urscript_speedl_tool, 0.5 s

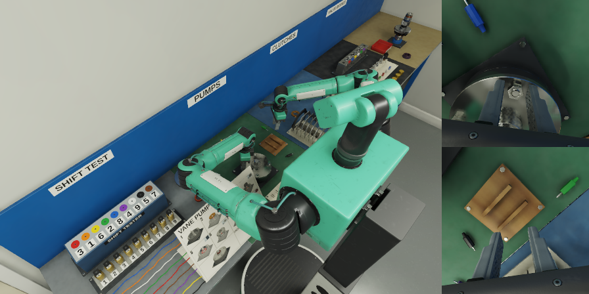R 273 1134 1088, 0 100 0, -17 0 99, 32. L 90 1195 877, 0 100 0, -5 0 100, 27. Base. Camera 1273, -2 77 64, 100 2 0

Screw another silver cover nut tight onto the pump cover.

speedl(in_tool([0.000, 0.000, 0.000, 0.00, 0.00, 0.00]), a=5) # right
rq_move(182) # right
speedl(in_tool([0.000, 0.001, -0.002, 0.01, 0.00, -0.43]), a=5) # left
rq_move(192) # left
set_base([0.000, 0.000, 0.000])
